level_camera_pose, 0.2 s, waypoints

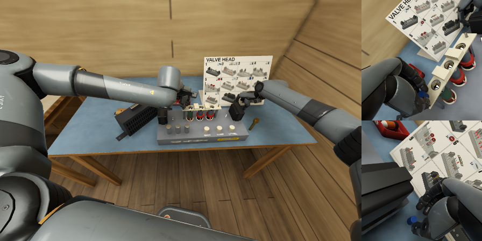R 365 508 554, 1 100 0, -47 0 88, 24, tips 17 27 124, 25 67 124, 6 67 125, -13 40 67. L 18 399 450, 1 100 1, -37 1 -93, 8, tips 17 -35 123, 25 -60 124, 6 -59 124, -13 -41 63. Camera 1357, 0 75 66, 100 0 0
R591627388501600500453500588024t500500500i500500500m500500500r500500500 L504600363501600501463501407008t500500500i500500500m500500500r500500500

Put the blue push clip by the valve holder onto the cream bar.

Rt499500500m500500499 Lt500501501i500501500m500501500r500500501
